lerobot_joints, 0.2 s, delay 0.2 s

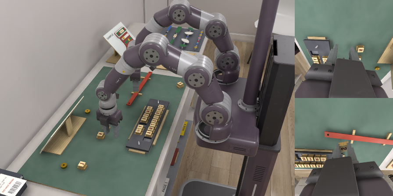R joints -9 25 31 84 -5 39 -4, 481 -135 90, 3 -5 -100, 27 -96 5, 23. L joints 3 27 26 89 2 38 77, 472 208 86, -1 -2 -100, 99 -16 0, 39. Torso joints 690. Base. Camera 21 1082 991, 25 -76 -60, -95 -30 -2
{"right_j1.pos": -8.8, "right_j2.pos": 24.6, "right_j3.pos": 31.0, "right_j4.pos": 84.4, "right_j5.pos": -4.5, "right_j6.pos": 38.9, "right_j7.pos": -3.6, "right_grip.pos": 24, "left_j1.pos": 3.1, "left_j2.pos": 26.9, "left_j3.pos": 25.8, "left_j4.pos": 89.5, "left_j5.pos": 1.6, "left_j6.pos": 38.2, "left_j7.pos": 76.6, "left_grip.pos": 41, "t1.pos": 690.1, "forward.pos": 0.0, "left.pos": 0.0, "turn_left.pos": 0.0}

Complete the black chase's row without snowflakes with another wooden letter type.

{"right_j1.pos": -25.8, "right_j2.pos": 21.2, "right_j3.pos": 32.9, "right_j4.pos": 88.0, "right_j5.pos": -1.6, "right_j6.pos": 38.3, "right_j7.pos": 52.4, "right_grip.pos": 21, "left_j1.pos": 5.4, "left_j2.pos": 29.8, "left_j3.pos": 24.5, "left_j4.pos": 85.9, "left_j5.pos": 0.4, "left_j6.pos": 39.7, "left_j7.pos": 73.9, "left_grip.pos": 41, "t1.pos": 690.1, "forward.pos": 0.1, "left.pos": 0.0, "turn_left.pos": 0.0}
